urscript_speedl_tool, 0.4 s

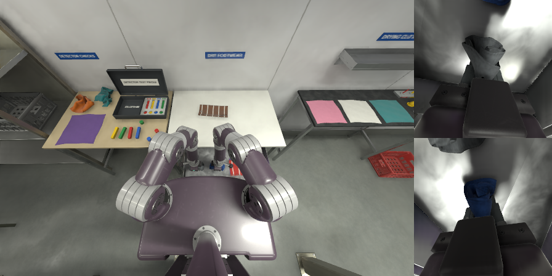R 73 1023 335, -3 100 8, 9 -8 99, 30. L -84 1025 331, 2 100 6, -4 6 -100, 33. Base. Head 0 60. Camera 1779, 0 87 50, 100 0 0

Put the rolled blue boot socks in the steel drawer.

speedl(in_tool([0.002, 0.001, -0.008, 0.03, -0.02, 0.00]), a=5) # right
rq_move(74) # right
speedl(in_tool([0.000, -0.003, -0.008, -0.02, -0.01, 0.00]), a=5) # left
rq_move(74) # left
set_base([0.000, 0.000, 0.000])
set_head([0.00, 0.00])
